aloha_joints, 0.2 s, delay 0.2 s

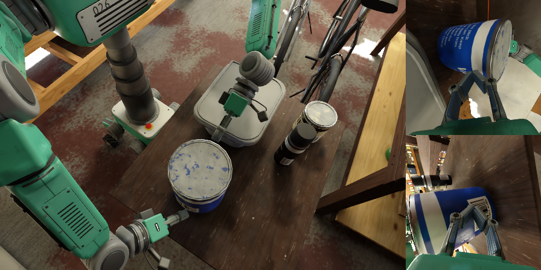R joints 113 21 -9 77 66 -62 140, 612 -344 99, 29 75 -59, -37 -48 -79, 0. L joints 93 10 71 75 -37 -30 43, 565 -129 169, 1 -81 -59, 20 -57 80, 0. Torso joints 273. Camera 701 -401 736, -27 40 -88, 80 60 2
[1.621, 0.176, 1.244, 1.308, -0.644, -0.519, 0.758, 0.00, 1.973, 0.361, -0.153, 1.335, 1.158, -1.081, 2.450, 0.00, 0.273]

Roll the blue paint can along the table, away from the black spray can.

[1.576, 0.114, 1.267, 1.125, -0.582, -0.526, 0.777, 0.00, 2.072, 0.367, -0.178, 1.558, 1.180, -1.006, 2.415, 0.00, 0.273]
